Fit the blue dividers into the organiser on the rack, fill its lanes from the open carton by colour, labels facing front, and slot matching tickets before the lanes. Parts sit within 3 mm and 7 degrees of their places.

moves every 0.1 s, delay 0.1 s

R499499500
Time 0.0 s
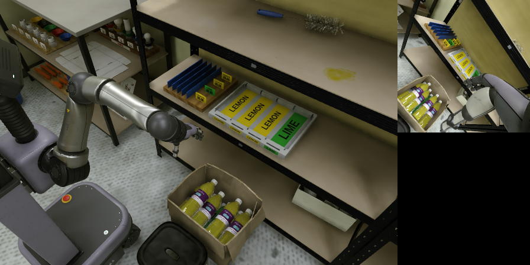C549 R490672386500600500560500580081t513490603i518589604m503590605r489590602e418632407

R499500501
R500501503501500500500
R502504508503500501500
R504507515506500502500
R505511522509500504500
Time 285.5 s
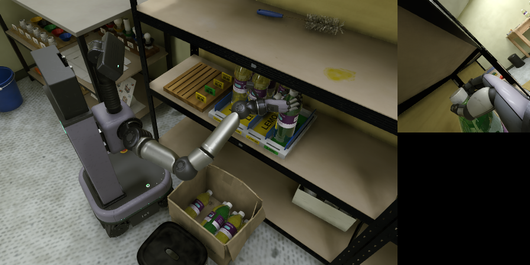C549 R587665440578483561559486421024t512519604i516557605m504555604r489562602e488716395

hold
hold
hold
Ri501481494m500492497r499496500
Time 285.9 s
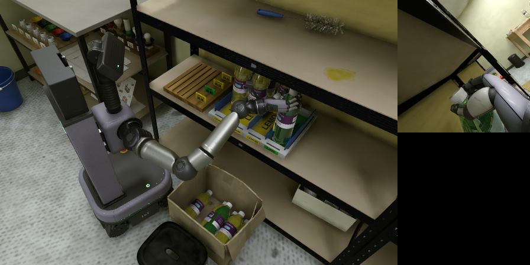C549 R586665440578483561559486421024t512519604i516557605m504555604r489562602e488716395

hold
R499498502
R501502507
R502506510i499482494r500495499
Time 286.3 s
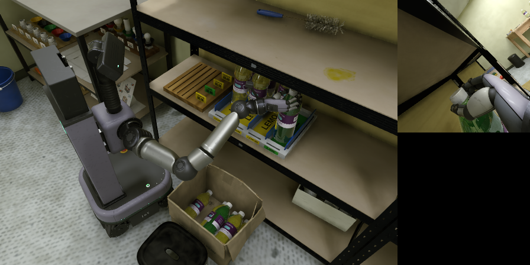C549 R586665441578483561559486421024t512519604i518558606m503555604r488562603e488716395

R501510510
R501511507
R501510504
R501509502t503520494i500489497m500495498r500497500
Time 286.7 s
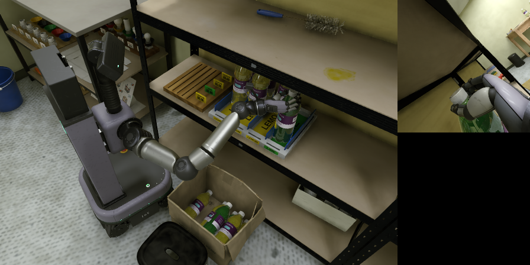C549 R587669443578483561559486421024t512519604i518558605m503555604r488562603e488717395

R500505501t500503500i500498500m500499500r500499500
R499501501t500499500i500501500m500501500r500501500
Rt501498500i500503500m500503500r500503500
Rt502498500i500504500m500504500r500505500
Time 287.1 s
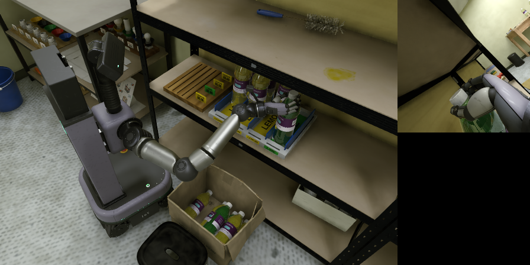C549 R587671444578483561559486421029t510516605i518559606m502557605r488563603e488717395

Rt502495500i500506500m500506500r500507500
R500501501500500500500t501491499i500512499m501513500r501509499
Rt501493500i500512499m501514500r501505499
Rt500496500i500510499m501508500r501501499
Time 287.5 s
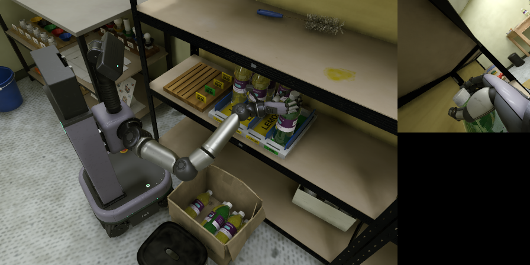C549 R588671444578483561559486421048t512509604i518571605m503569605r489572602e488717395

Ri500503499m500501500
Ri500497500
Rt500501500i500495501
R496500497t500493500i500504501m500507500r500508500
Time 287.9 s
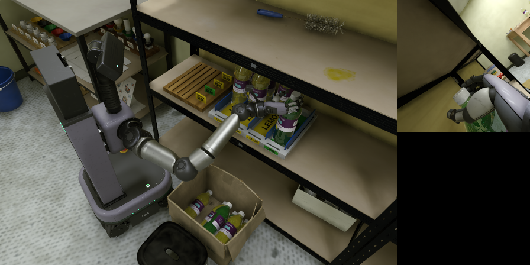C549 R587671444578483561559486421050t512508605i518572605m503570605r489570602e488717395

R487502490t500485500i500514501m500515501r500512500
R478507485500502501500m500514500r500512500
R475517484501506502500r500509500
R477528489501510505500
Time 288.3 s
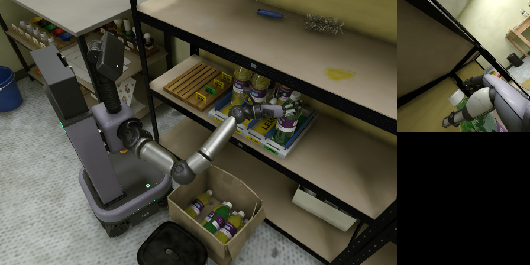C549 R583672441578483560558486420077t512495605i518585606m503584605r489582602e486719393

R484539497502515507500
R489546503502517509500
R491550507503519509500
R491552509503520510500
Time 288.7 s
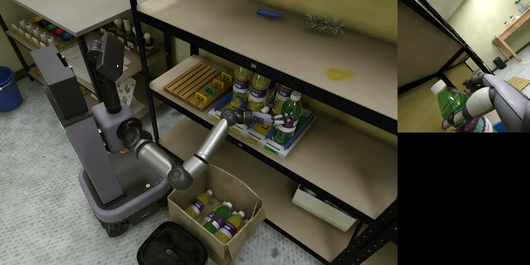C549 R578687439589489544544493410079t512493604i518584606m503586605r489586602e484723390

R490555510503520511500
R490551508502517510500
R493535505501512507500
hold
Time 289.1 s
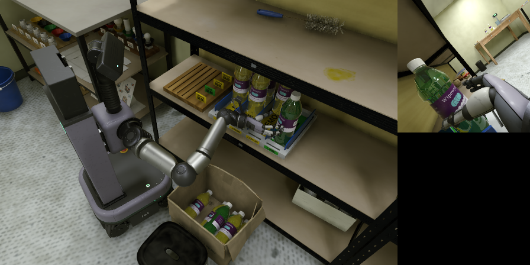C549 R576702441596498527527499404079t512493604i518584606m503586605r489586602e487722392

hold
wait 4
R500499501
R501500501
hold
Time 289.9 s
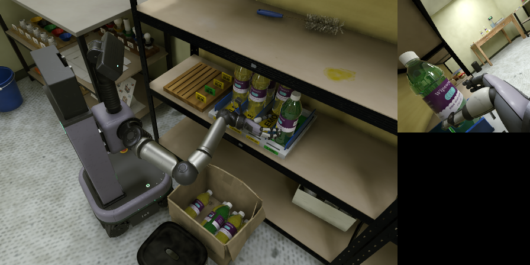C549 R576705441597500524524500403079t512493604i518584606m503586605r489586602e488722394

hold
R500499501
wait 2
R512499501t501496499i500505498m500504500r500504500
R525500501
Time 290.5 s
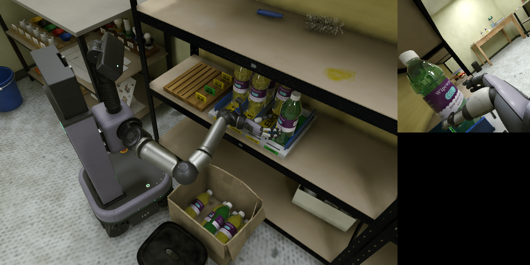C549 R576705441597500524524500403079t512493604i518584606m503586605r489586602e488722394

R533500503
R532500505
R527499506
R521499506t500503501i500498500m500495500r500496500
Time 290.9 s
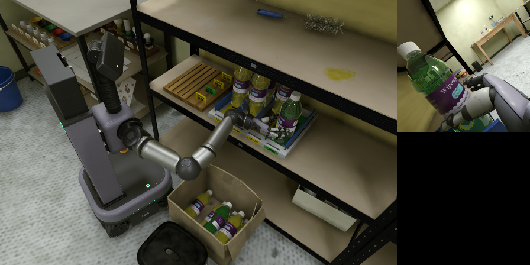C549 R586706442597500524524499403081t513490603i518585605m503589605r489590602e492719400

R514499504t500511501i500490500m500487500r500488500
R508499502i500496500r500488500
R504499502500499501500t500513500i500505498m500488500r500488500
Rt500504501i500502500m500501500r500498500
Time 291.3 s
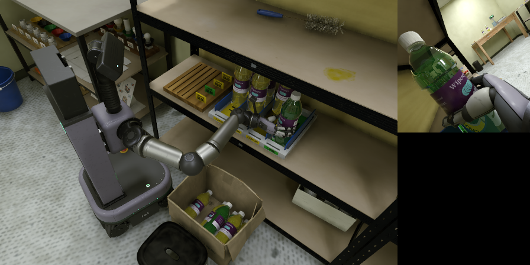C549 R590706443597499524524499403069t513498605i517579606m503579605r489580602e493718402

Rt500516502i500493502m501498500r500497500
Rt501528501i500483503m501495500r500497500
Rt501531499i500484502m500493500r500495500
Rt501531497i499483500m500491499r500494500
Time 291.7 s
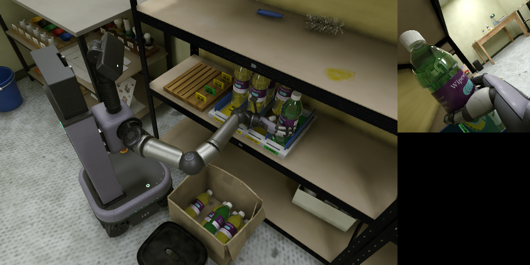C549 R591706443597500524524500403064t513502606i518580607m504577605r489578602e494718402

hold
R499498500t501528497r501493500
R500492501m500491500r501493500
R501486503500498500500
